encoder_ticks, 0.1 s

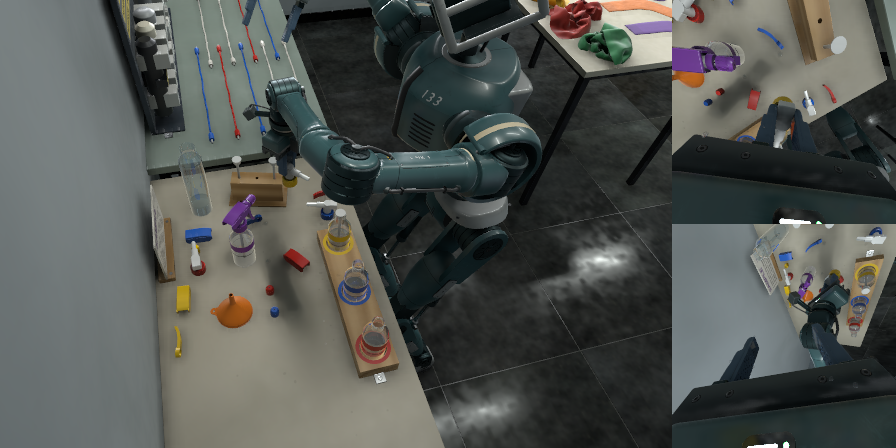R joints 142 55 -97 111 -62 77 -26, 408 -156 527, 47 39 -79, -88 14 -46, 76. L joints 104 7 -101 94 -77 80 -146, 400 -48 233, 0 -1 -100, -77 -64 0, 20. Torso joints 402. Base. Camera 564 803 1087, -21 -60 -78, -96 28 4
3663,2676,948,3313,1341,2923,1750,76,3229,2126,902,3116,1173,2957,391,20,402,0,0,2048

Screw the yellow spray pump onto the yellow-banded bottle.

3680,2708,924,3340,1354,2866,2037,76,3228,2126,901,3116,1172,2956,392,0,403,0,0,2048
